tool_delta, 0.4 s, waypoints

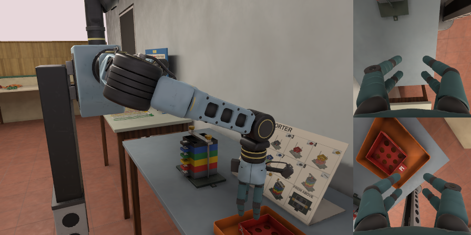R 183 388 577, 1 100 3, -39 3 -92, 44, tips 19 -30 131, 19 30 131, -19 30 131, -19 -30 131. L -84 276 1322, 0 100 0, -95 0 -31, 40, tips 19 28 131, 19 -28 132, -19 -28 131, -19 28 131. Base. Camera 567, -1 25 97, 100 2 0

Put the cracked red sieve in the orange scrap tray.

done
